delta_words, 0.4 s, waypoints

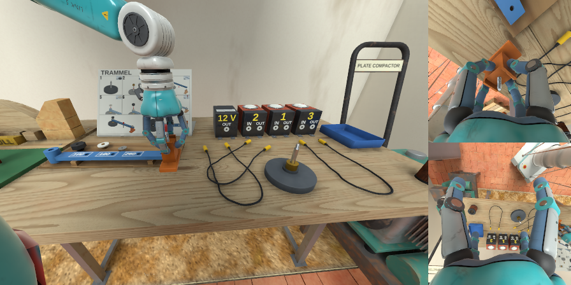R 420 -139 31, 0 100 0, -81 0 59, 126, tips 0 -73 123, 72 0 123, 0 72 123, -72 0 123. L -110 165 303, 0 100 0, -9 0 100, 38, tips 0 25 122, 18 0 122, 0 -26 122, -19 0 122. Base. Head 36 28. Camera 276, 0 47 88, 100 0 0

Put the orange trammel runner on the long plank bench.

R near 1 L left 1 down 5 near 3 close 15t500479490i472500482m500529485r530500481 B500500500
